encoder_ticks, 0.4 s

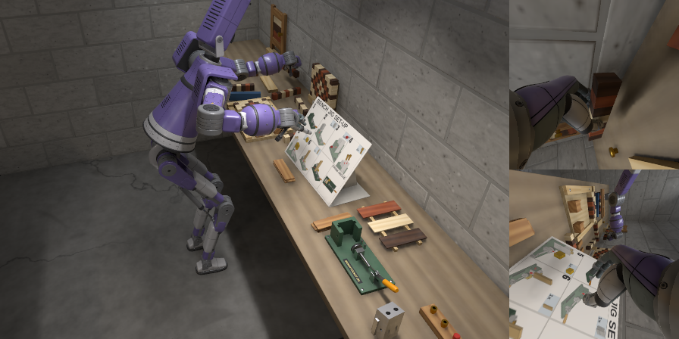R joints 100 117 -81 124 149 -39 -134, 389 -372 1025, 79 0 -62, 0 100 0, 44, tips 15 17 125, 24 76 125, 6 76 125, -10 40 66. L joints 81 25 -27 57 -18 -74 1, 676 464 915, -15 78 -60, -98 -19 0, 21, tips 15 -27 125, 24 -63 126, 6 -64 125, -10 -41 57. Torso joints 404. Base. Camera -333 -1780 1966, 27 76 -59, 94 -33 0
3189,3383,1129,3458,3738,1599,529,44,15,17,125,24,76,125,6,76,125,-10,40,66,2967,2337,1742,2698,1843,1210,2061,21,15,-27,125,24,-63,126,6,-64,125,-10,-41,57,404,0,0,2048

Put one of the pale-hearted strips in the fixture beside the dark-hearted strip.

3188,3389,1132,3466,3736,1601,531,44,15,17,125,24,75,125,6,76,125,-10,40,65,2963,2342,1745,2707,1846,1208,2059,7,16,-41,121,23,-56,124,6,-58,123,-10,-42,56,404,-15,13,2048
